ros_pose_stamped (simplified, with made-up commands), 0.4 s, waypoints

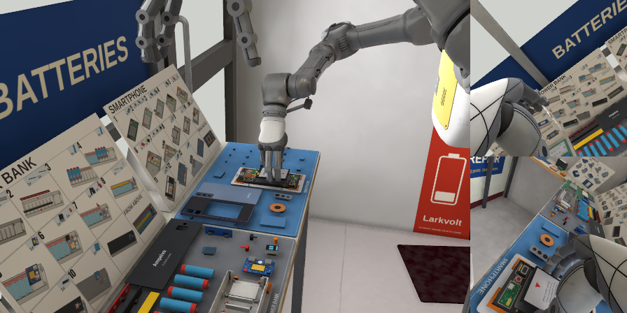R 490 -56 899, -7 -1 -100, 3 100 -1, 56, tips 13 14 134, 26 86 135, 7 87 135, -11 46 60. L 483 506 1346, 0 0 -100, -100 0 0, 104, tips 9 10 133, 25 -112 135, 6 -113 135, -11 -113 131. Base. Camera 299 1016 1464, 25 -87 -43, -96 -27 -1
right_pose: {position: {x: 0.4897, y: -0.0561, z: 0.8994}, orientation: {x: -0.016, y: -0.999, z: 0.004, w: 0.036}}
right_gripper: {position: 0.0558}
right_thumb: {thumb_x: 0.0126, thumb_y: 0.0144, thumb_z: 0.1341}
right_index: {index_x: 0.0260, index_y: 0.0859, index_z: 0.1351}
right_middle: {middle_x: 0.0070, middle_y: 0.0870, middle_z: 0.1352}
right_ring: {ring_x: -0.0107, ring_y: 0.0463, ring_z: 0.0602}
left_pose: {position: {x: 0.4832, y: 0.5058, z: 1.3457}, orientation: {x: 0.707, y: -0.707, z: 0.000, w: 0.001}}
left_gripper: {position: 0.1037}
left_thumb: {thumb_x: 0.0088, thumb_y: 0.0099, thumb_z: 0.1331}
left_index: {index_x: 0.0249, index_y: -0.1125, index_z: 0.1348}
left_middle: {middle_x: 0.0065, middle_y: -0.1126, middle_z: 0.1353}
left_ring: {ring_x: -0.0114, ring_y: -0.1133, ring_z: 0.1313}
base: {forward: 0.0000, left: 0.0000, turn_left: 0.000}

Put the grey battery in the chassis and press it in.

right_pose: {position: {x: 0.4890, y: -0.0560, z: 0.8933}, orientation: {x: -0.013, y: -0.999, z: 0.007, w: 0.035}}
right_gripper: {position: 0.0409}
right_thumb: {thumb_x: 0.0136, thumb_y: 0.0241, thumb_z: 0.1332}
right_index: {index_x: 0.0255, index_y: 0.0806, index_z: 0.1346}
right_middle: {middle_x: 0.0068, middle_y: 0.0825, middle_z: 0.1339}
right_ring: {ring_x: -0.0106, ring_y: 0.0455, ring_z: 0.0605}
left_pose: {position: {x: 0.4832, y: 0.5057, z: 1.3457}, orientation: {x: 0.707, y: -0.707, z: 0.000, w: 0.002}}
base: {forward: 0.0000, left: 0.0001, turn_left: 0.000}
